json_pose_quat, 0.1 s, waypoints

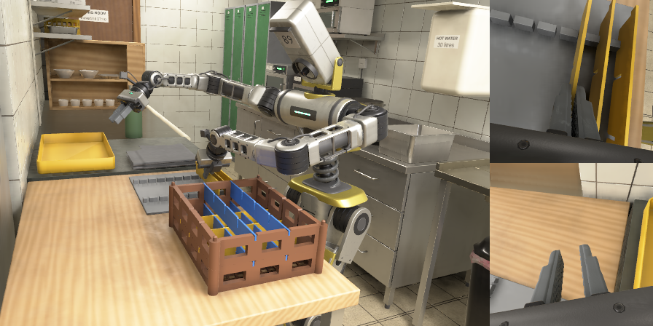R 573 -447 227, 75 16 -64, 21 -98 0, 20. L 333 -219 53, -14 -59 -80, -97 24 0, 3. Base. Camera 1075 920 497, -60 -75 -28, -79 61 6
{"right": {"position": [0.573, -0.447, 0.227], "rotation": [0.043, -0.901, -0.096, -0.421], "gripper": 0.020}, "left": {"position": [0.333, -0.219, 0.053], "rotation": [0.251, 0.583, -0.747, 0.198], "gripper": 0.003}, "base": [0.000, 0.000, 0.000]}

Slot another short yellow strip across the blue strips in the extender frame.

{"left": {"position": [0.333, -0.218, 0.093], "rotation": [0.255, 0.584, -0.745, 0.197], "gripper": 0.000}}
